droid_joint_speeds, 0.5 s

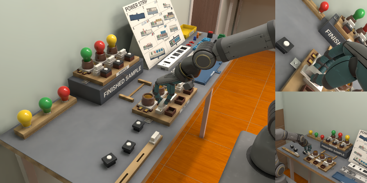R joints -9 -16 -4 136 -7 22 11, 418 35 84, 3 3 -100, 100 0 3, 7, tips 12 30 104, 20 49 105, 5 50 105. Torso joints 411. Base. Camera 119 680 578, 44 -71 -54, -85 -53 0

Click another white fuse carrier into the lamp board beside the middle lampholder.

[-0.42, 0.16, -0.95, -0.14, 0.71, -0.03, -1.16, 1.00, 0.000, 0.000, 0.000, 0.000, 0.000, 0.000, 0.000, 0.000, 0.000, 0.000, 0.000, 0.000, 0.000]
